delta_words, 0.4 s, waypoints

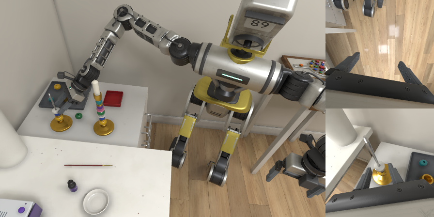R -397 712 637, -66 65 -39, -51 0 86, 46. L 438 601 269, 0 100 0, 92 0 -38, 110. Base. Camera 819, 6 73 68, 100 -8 0

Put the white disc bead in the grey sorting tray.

R left 14 down 2 near 9 cw 1 L right 0 B500500500
